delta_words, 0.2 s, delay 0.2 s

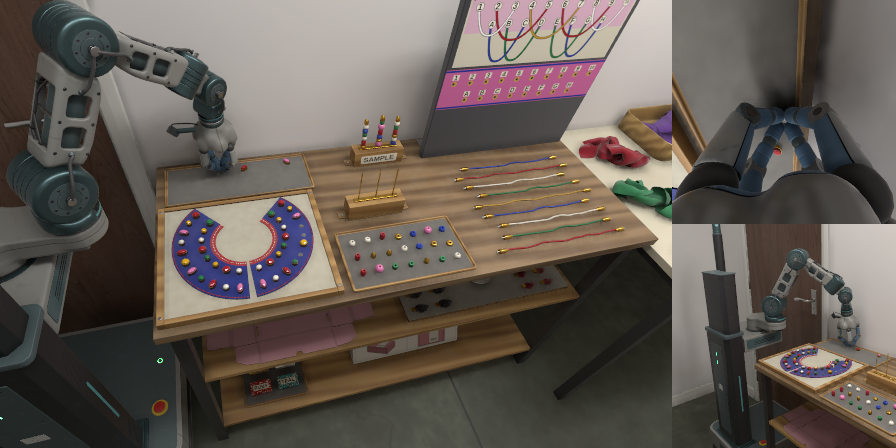R -266 760 889, -4 99 15, 51 -11 85, 7, tips 0 -13 158, 13 0 158, 0 13 158, -13 0 158. Base. Camera 787, 5 74 67, 100 -7 0

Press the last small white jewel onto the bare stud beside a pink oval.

R right 2 near 9 tipnear 7 tipright 2 close 1t500500500i500500500m500500500r500500500 B500500500
